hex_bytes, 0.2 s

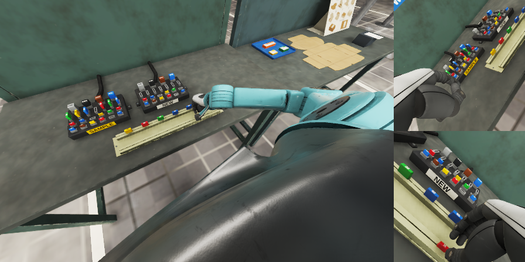R 9 475 406, -4 100 6, -47 -7 88, 14, tips 16 33 124, 24 61 125, 7 62 125. L -428 290 -7, 0 100 0, 21 0 -98, 0, tips 33 -78 95, 29 -110 121, 6 -40 64. Base. Camera 528, 0 84 54, 100 0 0

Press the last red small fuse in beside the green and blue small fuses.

7FD7F8801800800800DA6800800800800800800800800800800800800800800800FFF800800800800800800800800800800800800
